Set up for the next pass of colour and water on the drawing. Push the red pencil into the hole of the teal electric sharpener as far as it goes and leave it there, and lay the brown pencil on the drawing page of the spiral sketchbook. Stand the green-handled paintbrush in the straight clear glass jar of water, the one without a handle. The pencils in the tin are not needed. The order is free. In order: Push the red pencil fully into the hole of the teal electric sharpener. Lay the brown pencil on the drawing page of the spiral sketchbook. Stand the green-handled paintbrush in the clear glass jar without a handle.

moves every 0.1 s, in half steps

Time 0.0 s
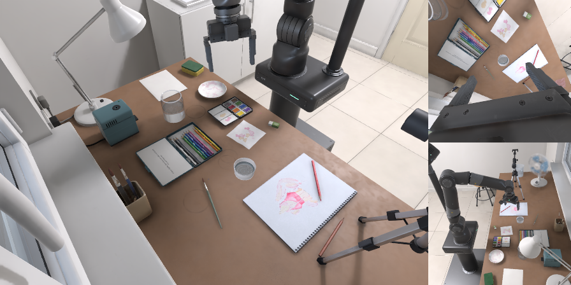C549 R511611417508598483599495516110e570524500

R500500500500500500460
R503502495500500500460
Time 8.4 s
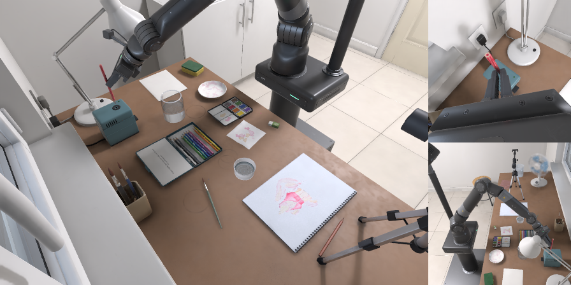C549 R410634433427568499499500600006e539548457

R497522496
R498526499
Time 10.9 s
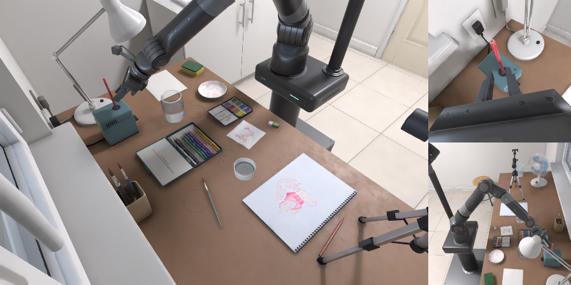C549 R414645431427568498496498600027e540552451

R567492448522472496500
R576498423531460497500
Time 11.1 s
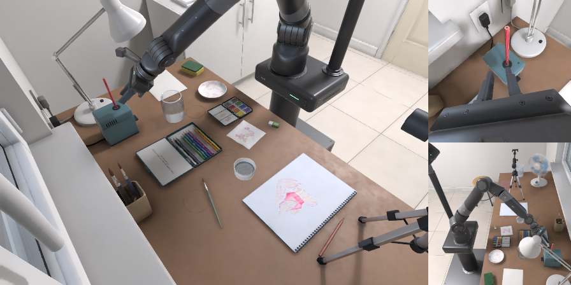C549 R420644426428570497487491599027e545550450

R580502407539450496500
R587506399543444496500
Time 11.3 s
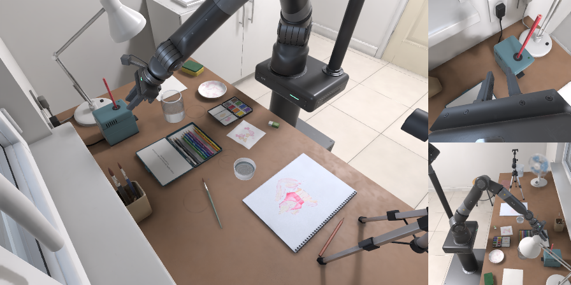C549 R428645417430571494470479593027e549549450

R590506396545440497500
R594510398544440499500
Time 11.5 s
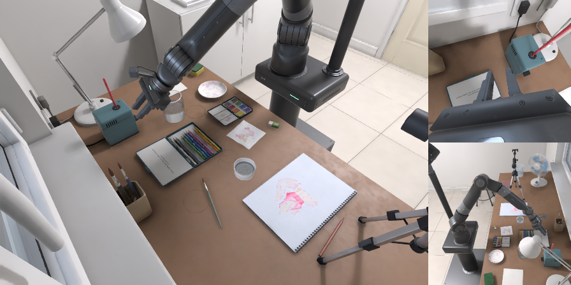C549 R437646406432573491452465581027e552548450

R594510401543438501500
R598514403541438500500
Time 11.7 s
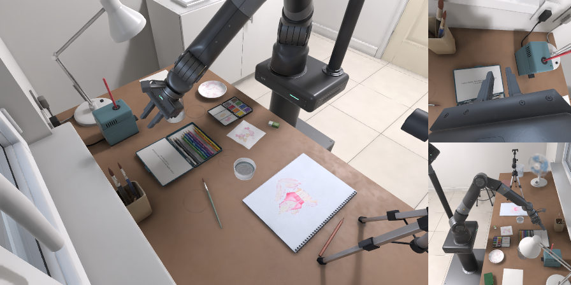C549 R446647396435575488437454563027e555547449

R601516407541436500500
R604518409540436501500
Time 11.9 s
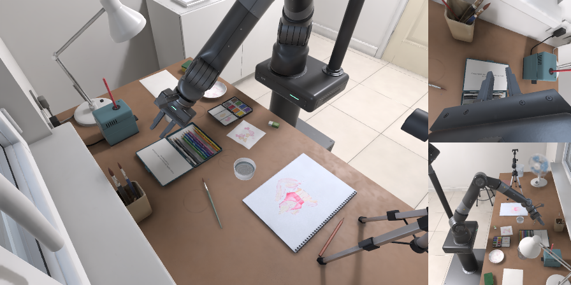C549 R456648386438577486425447540027e556547449

R605518411539436503500
R606518414537436504500
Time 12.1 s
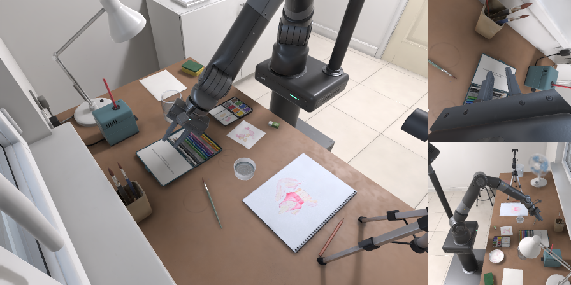C549 R466650377441579483420442515027e557547448

R608520418536434506500
R611522421535434507500
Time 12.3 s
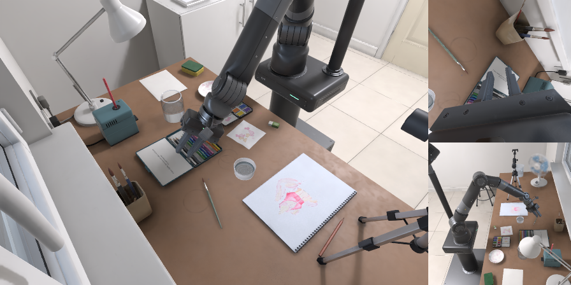C549 R477652369444580480420441489027e558547447

R611524421535434507500
R612524424532432508500
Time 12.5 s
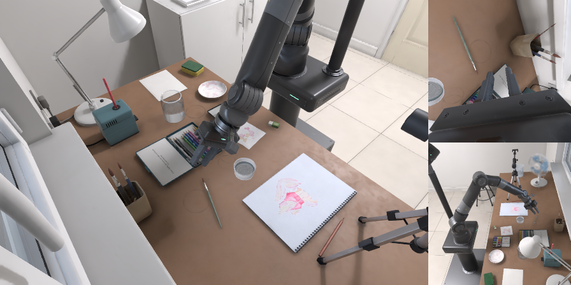C549 R488654361446581477427442464027e560548446

R613524425532432508500
R618526430531432510500
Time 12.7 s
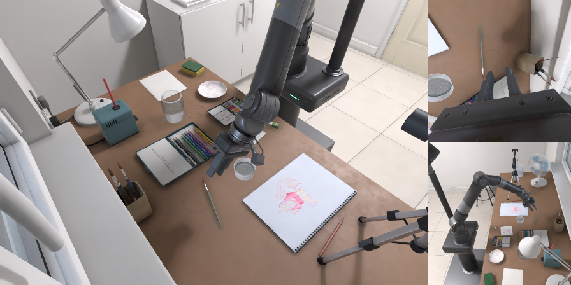C549 R499657353450582474440445442027e560550444

R618528430528432511500
R619528435527432513500
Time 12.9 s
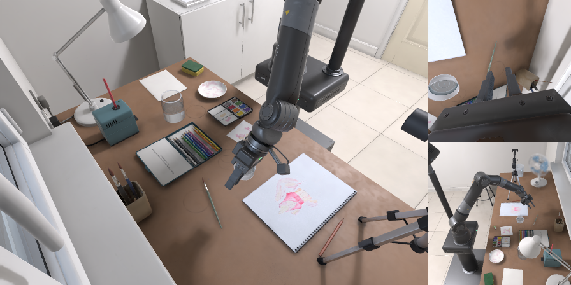C549 R511660345453584471458451424027e561552441

R618528437526430514500
R621530440525430513500
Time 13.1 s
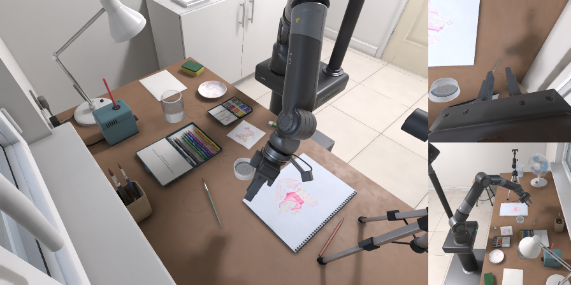C549 R523662339456584469480457412027e563555438

R622532443524430515500
R622534448523430517500
